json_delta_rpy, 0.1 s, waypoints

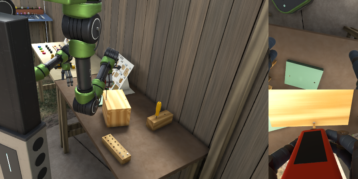R 475 -145 1121, 1 -1 -100, -75 -66 0, 35, tips 0 -25 143, 12 26 145, -12 27 146. L 483 178 1045, -10 -9 -99, 53 84 -13, 125, tips 0 72 146, 12 -70 147, -12 -70 147. Base. Camera -647 -692 1781, 84 27 -48, 36 -93 11

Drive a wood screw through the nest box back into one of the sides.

{"right": {"position": {"x": -0.5, "y": -0.7, "z": -13.5}, "rotation": {"roll": 0.7, "pitch": 0.5, "yaw": -1.0}, "grip": 0.16, "thumb": {"thumb_x": 0.0, "thumb_y": 39.5, "thumb_z": -22.6}, "index": {"index_x": 0.0, "index_y": -35.0, "index_z": -14.7}, "middle": {"middle_x": 0.0, "middle_y": -34.8, "middle_z": -14.7}}, "left": {"position": {"x": 1.9, "y": -1.1, "z": -0.8}, "rotation": {"roll": 0.1, "pitch": 0.1, "yaw": 0.0}, "thumb": {"thumb_x": 0.0, "thumb_y": -0.9, "thumb_z": 0.1}, "index": {"index_x": 0.0, "index_y": 0.1, "index_z": 0.1}, "middle": {"middle_x": 0.0, "middle_y": -0.1, "middle_z": 0.7}}, "base": {"forward": 0.2, "left": -0.3, "turn_left": 0.0}}
